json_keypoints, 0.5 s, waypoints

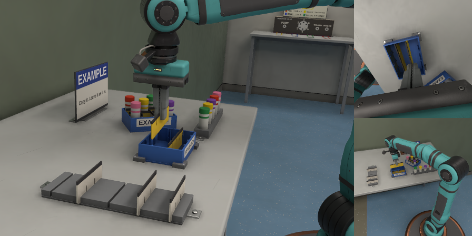R 581 135 95, -2 -9 -100, 98 -19 0, 1. Camera 492 958 342, 6 -95 -29, -100 -8 6
{"arm": {"points": [583.2, 145.3, 215.0, 570.8, 136.9, 95.4, 591.7, 133.0, 95.5]}}

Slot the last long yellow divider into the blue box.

{"arm": {"points": [578.8, 139.6, 209.8, 566.7, 130.2, 90.4, 586.7, 126.4, 90.4]}}
